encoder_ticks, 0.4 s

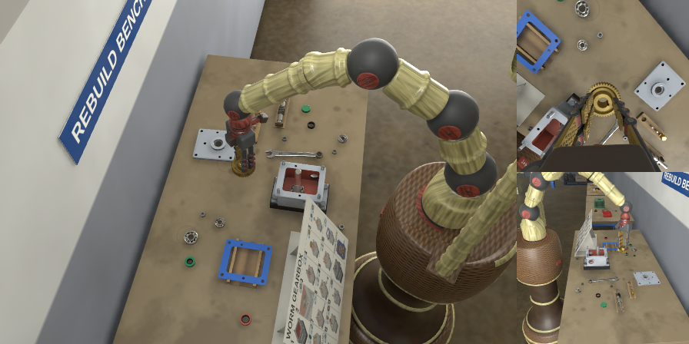R joints -15 28 24 81 0 47 -54, 658 169 182, 1 1 -100, 93 -37 1, 38. Torso joints 325. Base. Camera 112 830 1465, 32 -43 -85, -84 -55 -4
1879,2365,2315,2970,2052,2577,1438,38,325,0,0,2048

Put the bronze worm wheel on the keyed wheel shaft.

1887,2174,2350,3153,2047,2557,1384,0,325,0,0,2048
